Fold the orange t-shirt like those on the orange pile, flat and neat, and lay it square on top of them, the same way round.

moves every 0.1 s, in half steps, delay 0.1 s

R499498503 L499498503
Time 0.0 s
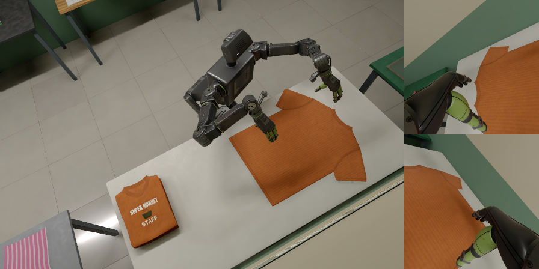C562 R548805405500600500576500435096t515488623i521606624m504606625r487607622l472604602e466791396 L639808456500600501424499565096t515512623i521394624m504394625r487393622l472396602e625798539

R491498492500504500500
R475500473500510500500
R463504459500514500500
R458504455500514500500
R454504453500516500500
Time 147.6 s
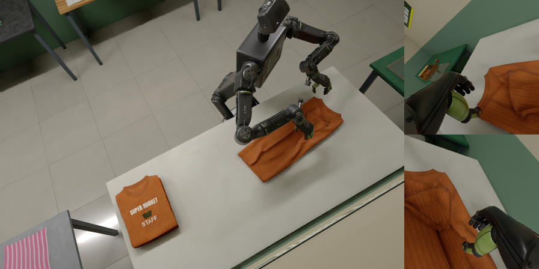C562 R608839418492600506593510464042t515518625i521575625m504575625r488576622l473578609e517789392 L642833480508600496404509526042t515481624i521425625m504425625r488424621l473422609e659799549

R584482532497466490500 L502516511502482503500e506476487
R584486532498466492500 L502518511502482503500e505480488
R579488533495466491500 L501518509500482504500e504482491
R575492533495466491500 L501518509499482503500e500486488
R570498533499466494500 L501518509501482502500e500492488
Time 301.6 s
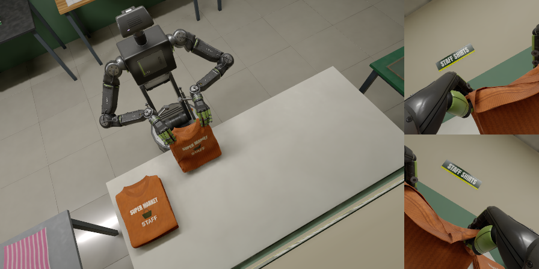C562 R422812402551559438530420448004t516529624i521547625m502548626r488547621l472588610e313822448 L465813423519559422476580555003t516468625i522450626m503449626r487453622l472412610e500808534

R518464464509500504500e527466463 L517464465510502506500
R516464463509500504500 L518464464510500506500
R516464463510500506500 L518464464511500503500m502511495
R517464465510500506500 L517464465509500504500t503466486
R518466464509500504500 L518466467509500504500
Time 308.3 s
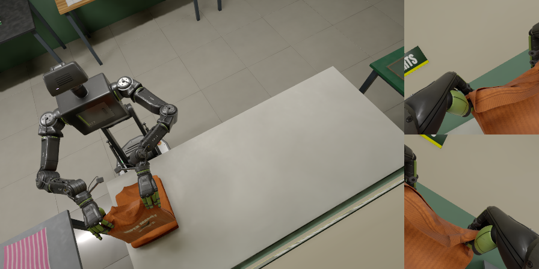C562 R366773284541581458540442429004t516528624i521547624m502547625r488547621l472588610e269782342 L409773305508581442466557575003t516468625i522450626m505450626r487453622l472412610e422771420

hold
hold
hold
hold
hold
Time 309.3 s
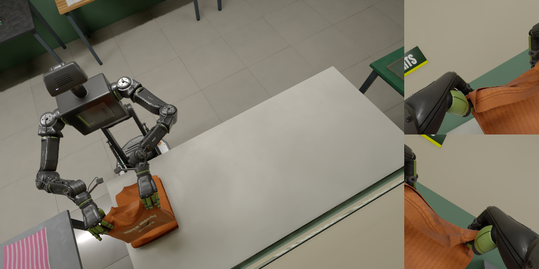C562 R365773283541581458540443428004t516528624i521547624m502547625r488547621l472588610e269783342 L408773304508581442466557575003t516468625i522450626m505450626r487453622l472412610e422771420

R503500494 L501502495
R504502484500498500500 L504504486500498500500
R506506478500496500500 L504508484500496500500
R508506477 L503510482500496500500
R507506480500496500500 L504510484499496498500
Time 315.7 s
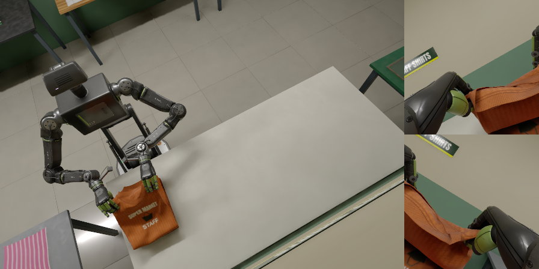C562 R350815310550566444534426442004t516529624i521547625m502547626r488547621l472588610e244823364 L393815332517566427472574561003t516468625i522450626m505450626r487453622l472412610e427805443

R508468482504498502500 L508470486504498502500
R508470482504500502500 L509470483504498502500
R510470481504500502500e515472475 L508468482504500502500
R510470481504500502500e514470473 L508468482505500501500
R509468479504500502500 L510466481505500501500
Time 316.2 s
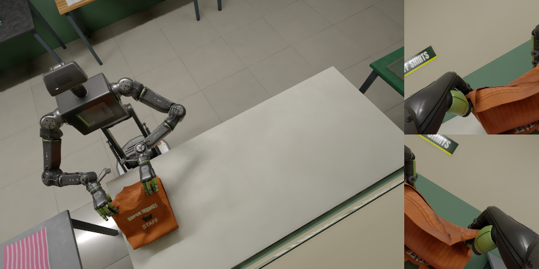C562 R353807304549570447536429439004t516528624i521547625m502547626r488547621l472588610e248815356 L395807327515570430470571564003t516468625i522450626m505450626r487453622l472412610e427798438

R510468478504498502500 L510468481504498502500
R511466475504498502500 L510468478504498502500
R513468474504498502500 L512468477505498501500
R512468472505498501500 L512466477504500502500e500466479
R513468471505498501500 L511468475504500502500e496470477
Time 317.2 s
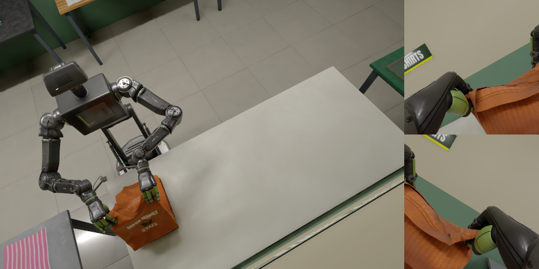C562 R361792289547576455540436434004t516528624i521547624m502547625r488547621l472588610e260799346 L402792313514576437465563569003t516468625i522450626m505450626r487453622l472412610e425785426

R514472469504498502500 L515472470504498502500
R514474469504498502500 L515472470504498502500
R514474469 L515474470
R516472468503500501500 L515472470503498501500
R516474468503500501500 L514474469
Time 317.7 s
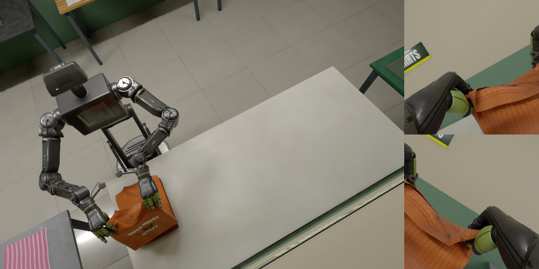C562 R365786281546578458543439433004t516528624i521547624m502547625r488547621l472588610e265793344 L406786305513579440463560570003t516468625i522450626m505450626r487453622l472412610e422781421

R516474468501498502500 L514474469501500502500e481476476
R514478469501498502500 L515478470501498502500e479472473
R515480470501498502500 L515480470503498501500e476480475
R515486470 L515488470e474484471
R515490470500500500500t502531488 L513494471
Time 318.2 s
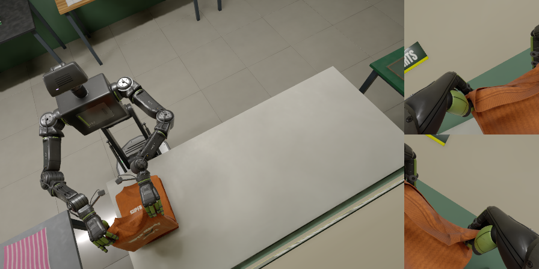C562 R370780271546580461545441433004t516528624i521547624m502547625r488547621l472588610e276783343 L411780295513580442461558572003t516468625i522450626m505450626r487453622l472412610e415774413

R513502471 L512504472
R512510472500500500500 L513512474
R509518479 L511518482
R506518490 L506520490
R502520499 L502520499
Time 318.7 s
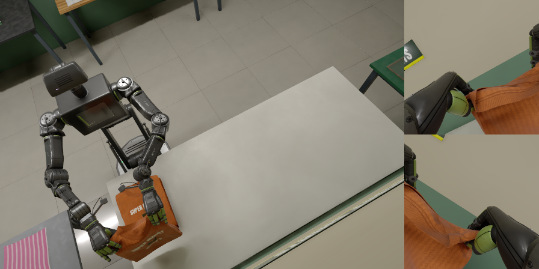C562 R374783263546580461545442432004t516528624i521547624m502547625r488547621l472588610e283780345 L415783288513580442461558572003t516468625i522450626m505450626r487453622l472412610e411774409

R499522503 L499520503
R498522504 L499522503
R498524504 L499524503
R498526504 L498524504501500502500
R499524503 L498522504
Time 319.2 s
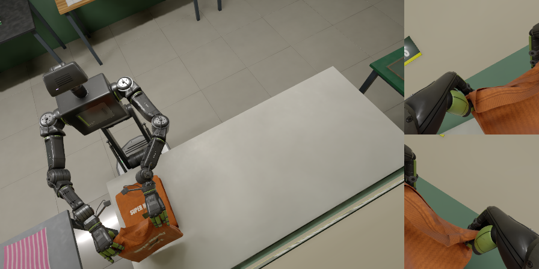C562 R374789262545580461545442432004t516528624i521547624m502547625r488547621l472588610e283783345 L415789287513580442461558572003t516468625i522450626m505450626r487453622l472412610e411777409

R498518504 L499516503
R499506505 L499506503
hold
hold
hold
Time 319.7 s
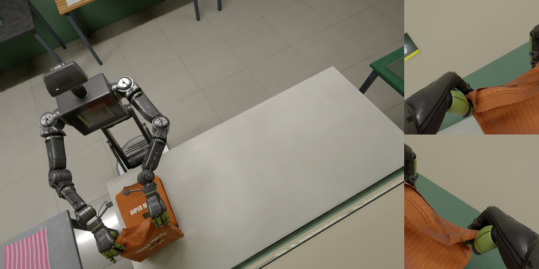C562 R374793262546580461545442432004t516528624i521547624m502547625r488547621l472588610e283786345 L415793287513581442461558572003t516468625i522450626m505450626r487453622l472412610e411780409

hold
hold
R497496506 L499496505
hold
L499496505
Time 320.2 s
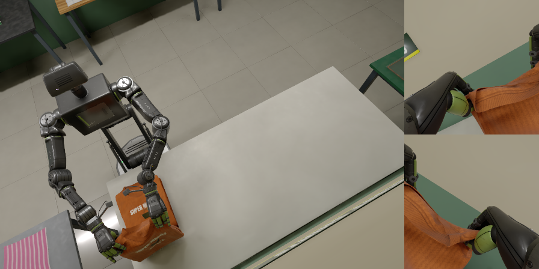C562 R374793263546580461545442432004t516528624i521547624m502547625r488547621l472588610e282786345 L415793287513581442461557572003t516468625i522450626m505450626r487453622l472412610e411780409

hold
hold
hold
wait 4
R497506506501500502500e500494500 L494504506
R492514507 L492512507
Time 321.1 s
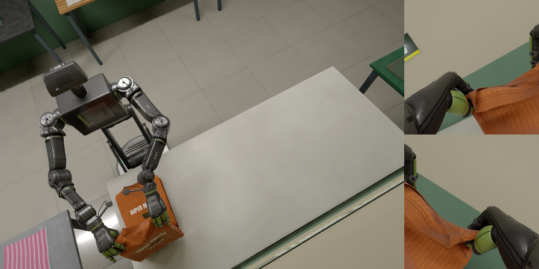C562 R374793263545580461545442432004t516528624i521547624m502547625r488547621l472588610e282786345 L415793288513581442461558572003t516468625i522450626m505450626r487453622l472412610e411780409

R489516509503500501500 L491516508500498500500
R488514511 L490512510
R487508514 L488506516498500501500
R487502521 L489502520
R487498529497500499500 L486500524499500498500
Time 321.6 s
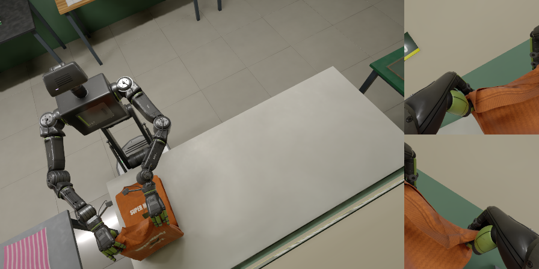C562 R371797265545581462545443431004t516528624i521547624m502547625r488547621l472588610e277789345 L413797290513580442460558571003t516468625i522450626m505450626r487453622l472412610e413783411

R485498530 L487498529499500498500e514502513
R485498534499500498500 L486498531497502499500
R485500534 L485500534
R485500534497502499500 L485502534499502498500
R485500534496502498500 L487502533497502499500
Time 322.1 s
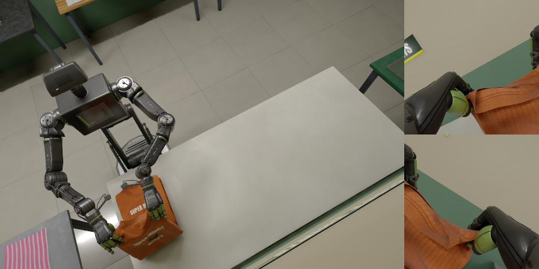C562 R368797272545580461545442432004t516528624i521547624m502547625r488547621l472588610e271794345 L409797296513579441462559571003t516468625i522450626m505450626r487453622l472412610e417785416

R483504535496502498500 L485502534496502498500
R483504538 L485504534496502498500
R483504538496502498500 L483504535
R482504536496502498500 L483506535497502499500
R484506537496502498500 L485506534496504498500e513512522
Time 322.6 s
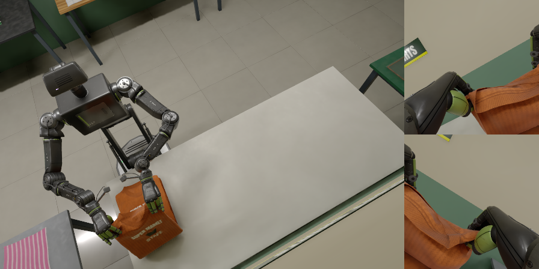C562 R364799281546578457542438433004t516528624i521547625m502547625r488547621l472588610e264801347 L405799305514577438464562570003t516468625i522450626m505450626r487453622l472412610e421789422

R484508537496502498500 L485508534495502496500e513510522
R484510537496502498500 L486510536495502499500
R482512536495502499500e477520511 L483514535495502499500
R483512538495502499500 L485516534496502498500
R484514537496502498500 L485516534495504496500
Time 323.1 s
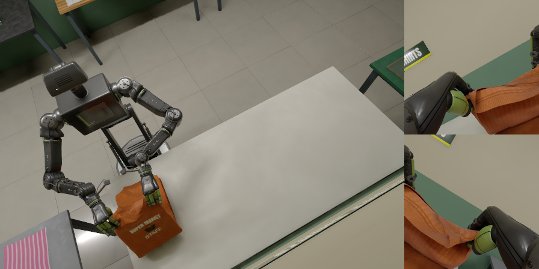C562 R359802290547575453539435435004t516528624i521547625m502547625r488547621l472588610e257808351 L402802313514574434466566567003t516468625i522450626m505450626r487453622l472412610e424794429

R485516534495502496500 L487516533
R485516534 L486516531495502499500
R485516534495500499500 L488516530495502499500
R484518532495502499500 L487518529496502498500
R486520531496502498500 L487520529496500498500e503514517
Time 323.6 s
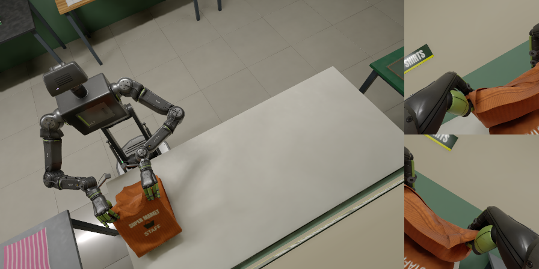C562 R356806299548572449537431437004t516529624i521547625m502547625r488547621l472588610e252815355 L398807321515571431470570565003t516468625i522450626m505450626r487453622l472412610e426799435

R487520529496502498500 L487520529496500498500
R487520529496500498500 L487520526496502498500
R487520529496500498500 L488518523495502499500
R487520526496500498500 L490520522
R489518525496502498500 L490520522496500498500
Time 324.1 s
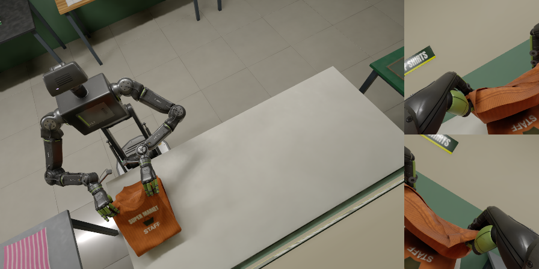C562 R352813307549568446534428440004t516529624i521547625m502547626r488547621l472588610e247823363 L394814328515568428472573562003t516468625i522450626m505450626r487453622l472412610e426805441

R490518522496502500500 L491518521496500498500
R491518521497500499500e488512516 L490518519
R490518519496500498500e488510516 L492518518497500499500
R492518518 L493516516496502498500
R494518517497500499500 L493518516496502498500
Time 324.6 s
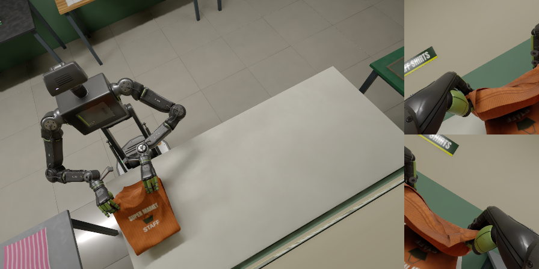C562 R349819312549566443533425442004t516529624i521547625m502547626r488547621l472588610e244827368 L392819333516565426473575560003t516468625i522450626m505450626r487453622l472412610e425809446

R493516516496500498500 L494516513
R492514514 L494516513497500499500
R494512513497500499500 L494512510
L495506507
R498502504
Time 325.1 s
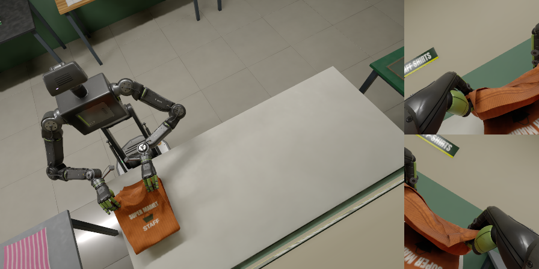C562 R348823315550564442532424444004t516529624i521547625m502547626r488547621l472588610e242830371 L391823336517563425474577559003t516468625i522449626m505450626r487453622l472412610e424812448

L499498503
R498498501
hold
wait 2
R500498500
hold
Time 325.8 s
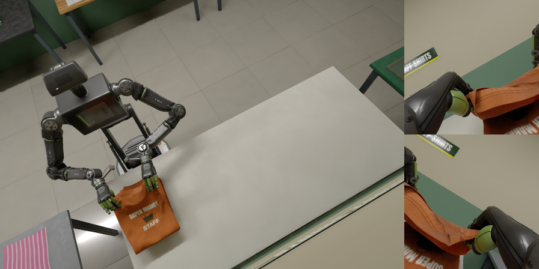C562 R348823315550564442532424444004t516529624i521547625m502547626r488547621l472588610e242830372 L391824336516564425474577559003t516468625i522449626m505450626r487453622l472412610e424812448

hold
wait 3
R496502505 L496502505497500499500e502498499
R495508507499502498500 L495508507
R493512511496502498500 L495512512
R494514513 L495514512499500498500
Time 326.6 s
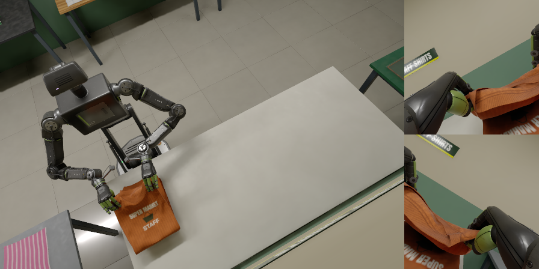C562 R347825316550563441531423444004t516529624i521547625m502547626r488547621l472588610e241831374 L390825337517563424475577558003t516468625i522449626m505450626r487453622l472412610e424812449

R494516513497500499500 L494516513496500498500
R494516513497500499500 L494516513
R492520514496500498500 L492518514497500499500
R492520514 L492520514497500499500
R492522514496500498500 L492522514496500498500
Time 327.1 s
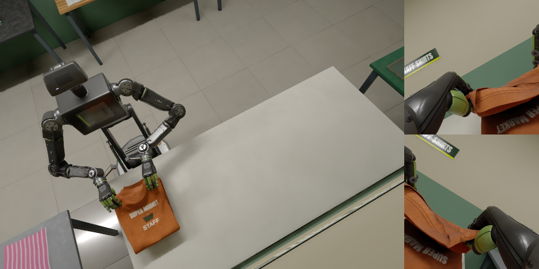C562 R346829318551561439530421446004t516529624i521547625m502548626r488547621l472588610e240834378 L389830340517561423476579556003t516468625i522449626m505450626r487453622l472412610e423815451

R492522514 L492520514
R491522517496500498500e491508521 L493522516496500498500
R491522517495500499500 L493522516
R491524517495500499500 L492524514495500499500
R493522516496500498500 L494522513495500499500
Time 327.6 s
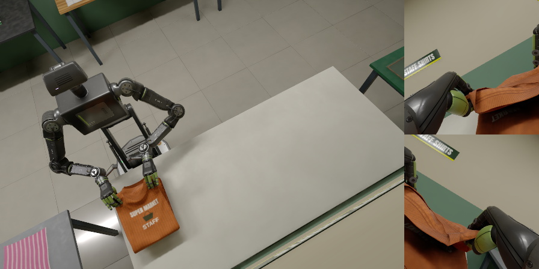C562 R344836322552558437529419449004t516529624i521547625m502548626r488547621l472588610e238837385 L387836343519558421477581554003t516467625i522449626m505450626r487453622l472412610e421819454

R494522513496500498500 L494524513496500498500
R494522513496500498500 L494522513496500498500e496508505
R494522510496500498500 L494522510e495506503
R496520509496500498500 L495518507496500498500e493508504
R497518506496500498500 L495518507496500498500e492510502
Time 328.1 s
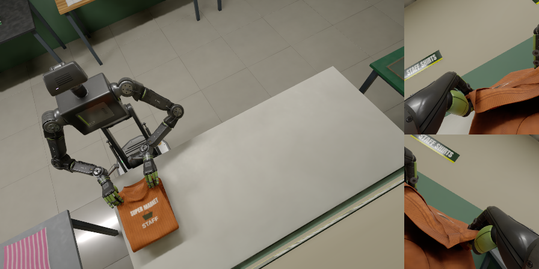C562 R343843325553555435527417452004t516529624i521547625m502548626r488547621l472588610e237840392 L386843346519555419479583551003t516467625i522449626m505450627r487453622l472412610e418823457

R497518506496500498500 L497518506497500499500
R497516506 L498516504497500499500
R496514505497500499500 L498512504497500499500
L498506504
hold
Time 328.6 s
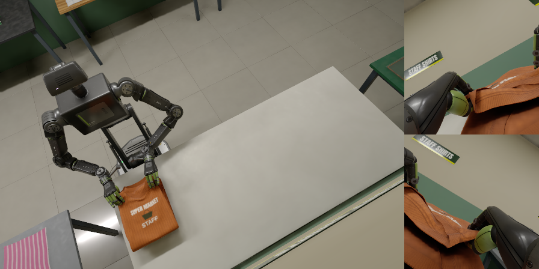C562 R342848326554552434526415454004t516529624i521547625m502548626r488547621l472588610e237842395 L385847347520552417480585549003t516467625i522449626m505450627r487453622l472412610e417824457

hold
hold
hold
R499498503 L500498500
hold
hold
L498498501
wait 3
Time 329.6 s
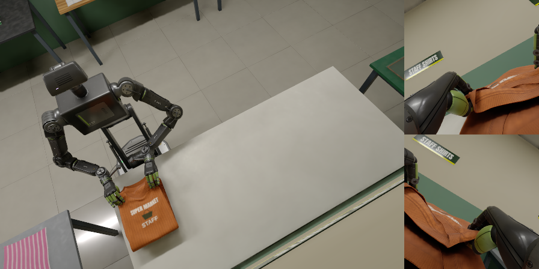C562 R342848326554552434526415454004t516529624i521547625m502548626r488547621l472588610e237842395 L385848347520552417480585549003t516467625i522449626m505450627r487453622l472412610e417825457

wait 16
R497498502 L497498502
R493498504 L496498505
R491498505 L492498507
R491498505 L493498508
R493498504
hold
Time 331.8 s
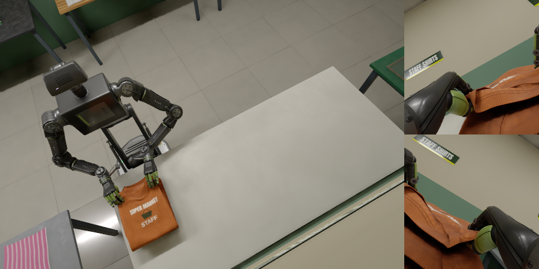C562 R341848327554552434526415454004t516529624i521547625m502548626r488547621l472588610e236841396 L384848348520552417480585549003t516467625i522449626m505450627r487453622l472412610e417825458

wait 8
Ri497483492 L498496501t503466485
R499496503t501523492i498491496m502497497r499504501l500499500 Lt501475490i497512495m499505496r500496500l501502500
Rt500508498i499508500m501510500r499512502l500492501 L498494501t500493497i499495500m498490500r499489500l501510501
R498496501t499495500i500519502m501519500r498521501l502485500 Lt499508499i499483500m499482499r498476501l502516500
R498494501t499492501i501522500m501519500r500517500l502487499 Lt499512500i500481499m500486499r500479501l501509498
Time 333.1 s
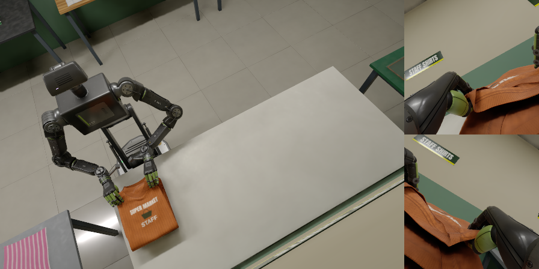C562 R341848327554552434526415454007t516531623i520552626m503554626r487555623l472581611e236841396 L384848348520552417480585549006t516466624i521445626m504444626r487446622l472421612e417825458

Rt499489501i501518499m501516499 L499496503t499515500i500482498m500487499r500487500l500502498
Rt500495500i500509499m501507499r501504499l499502499 Lt500507500i500493499m500494499r501495499l499496499
R498496501t500499500i500502500r501504499l499503499 L498496501t500501500i500499500m500497500l499499499
L498496501l500500499
R498494501 L498494501
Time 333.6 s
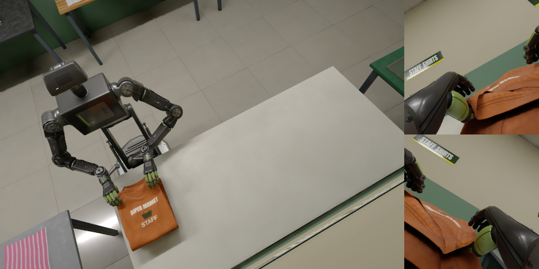C562 R341847327554552434526415454035t515522624i521572625m504572625r488571622l473574609e236841396 L384847348520552417480585549035t515478624i521428625m504429625r487428622l472426609e417825458

hold
R499496503 L501496502
R501496502 L499496503
R499496503 L499496503
R494496501 L503496505
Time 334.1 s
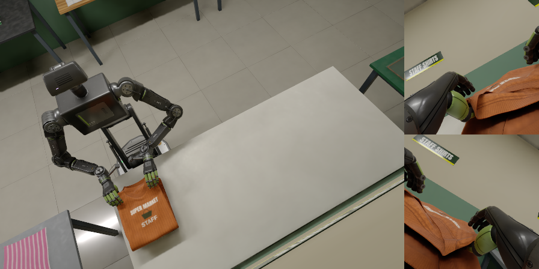C562 R341846327554552434526415454035t515522624i521571625m504572625r488572621l472574609e236841396 L384846348520552417480585549034t515478624i521428625m504429625r487428622l473426609e417825458

R488498500 L507498508
R486498499 L508498509
R486496499 L509498511
R483496498 L511496515
R480496498 L513496515
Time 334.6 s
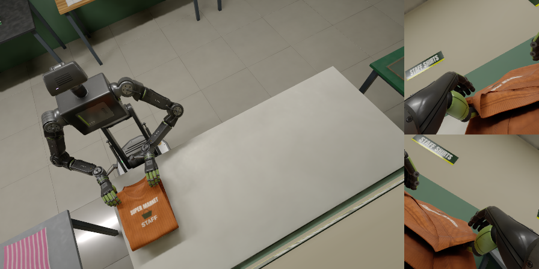C562 R338846326554552434526415454035t515522624i521571625m504572625r488572621l472574609e233840396 L386846350520552417480585549034t515478624i521428625m504429625r487428622l473426609e418824460

R480498498 L513498515
R479498500 L512498516
R479498500 L512498516
R478496501 L512496516e511486512
R477496500 L513498518
